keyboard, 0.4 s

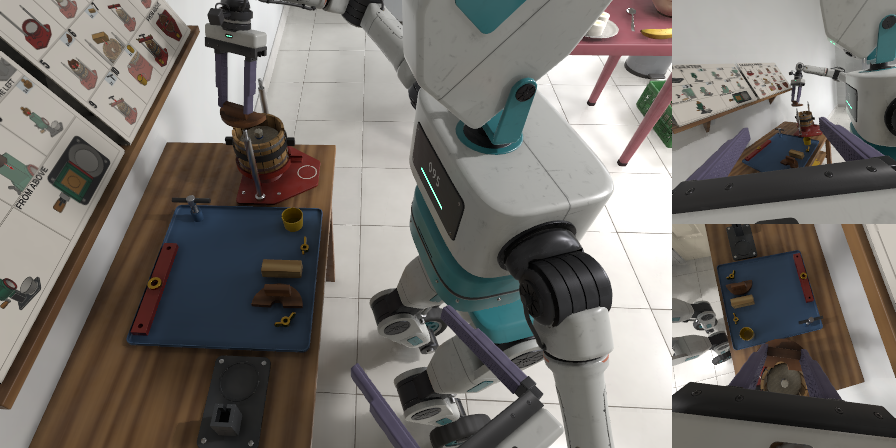R -248 607 855, -15 94 -32, -90 0 43, 59. L 74 502 217, -55 7 83, 84 3 55, 128. Base. Camera 918, -2 78 63, 100 2 0

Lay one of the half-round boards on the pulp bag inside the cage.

R> d13 f55 w49 q17 x10
